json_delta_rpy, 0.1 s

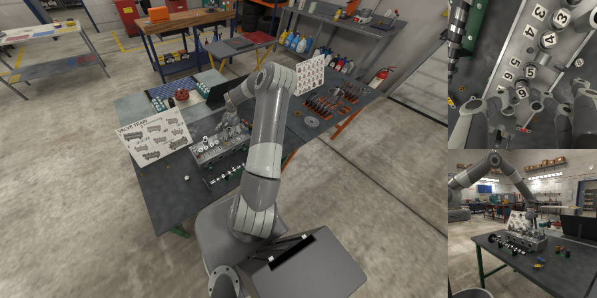R 615 -229 165, 0 0 -100, 86 51 0, 26, tips 0 -26 175, 30 99 175, 0 24 178, -30 99 175. Base. Head -26 55. Camera 5 125 959, 52 -25 -82, -44 -90 0

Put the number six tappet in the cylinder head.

{"arm": {"position": {"x": -0.1, "y": 0.0, "z": -3.8}, "grip": 0.08}}
